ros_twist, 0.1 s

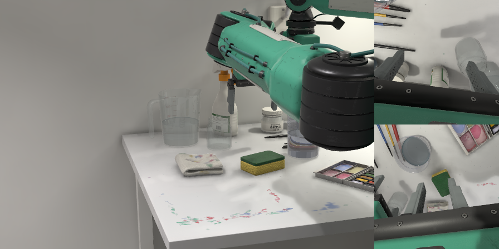R 701 52 206, 1 1 -100, -100 -6 -1, 40. L 854 119 116, 23 -1 -97, 1 100 0, 110. Camera -698 634 516, 94 -20 -26, -22 -98 -3

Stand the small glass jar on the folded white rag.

right_twist: {linear: {x: 0.000, y: 0.001, z: 0.000}, angular: {x: 0.00, y: 0.00, z: 0.00}}
right_gripper: {position: 0.040}
left_twist: {linear: {x: 0.020, y: 0.172, z: -0.020}, angular: {x: 0.02, y: -0.18, z: 0.40}}
left_gripper: {position: 0.110}
